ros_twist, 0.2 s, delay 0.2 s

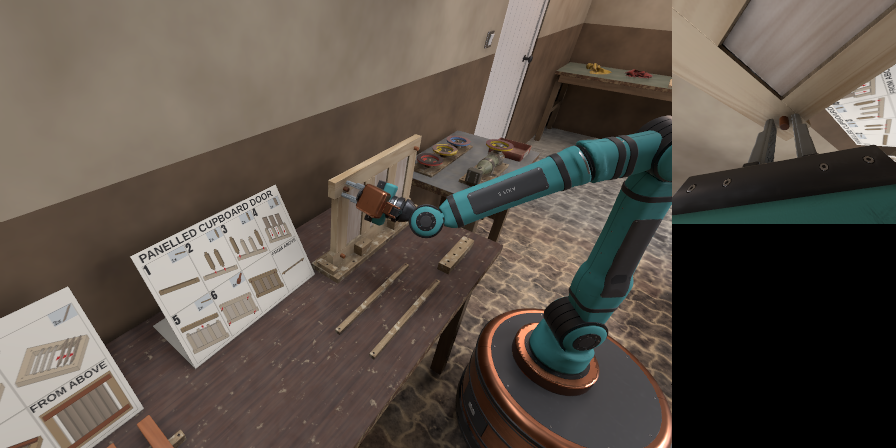R 696 392 289, 96 24 14, 1 50 -87, 23. Base. Camera 195 1075 774, 51 -64 -58, -77 -64 3

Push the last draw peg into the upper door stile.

twist: {linear: {x: -0.207, y: 0.004, z: 0.056}, angular: {x: 0.00, y: 0.00, z: 0.00}}
gripper: {position: 0.070}
cmd_vel: {linear: {x: 0.000, y: 0.000}, angular: {z: 0.00}}
